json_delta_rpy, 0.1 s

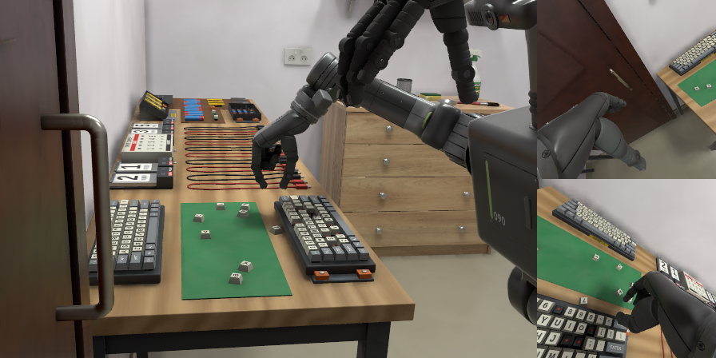R 491 -211 75, -4 1 -100, 98 -22 -4, 11, tips 15 28 124, 15 65 125, 7 44 74, -10 40 66, -21 39 60. L 462 298 320, 0 0 -100, -100 0 0, 96, tips 15 12 123, 21 -106 124, 4 -106 125, -13 -107 122, -28 -104 102. Base. Camera 678 793 387, -17 -94 -29, -99 16 4

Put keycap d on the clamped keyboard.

{"right": {"position": {"x": 11.1, "y": -13.1, "z": -8.5}, "rotation": {"roll": 0.0, "pitch": -0.7, "yaw": -1.2}}}
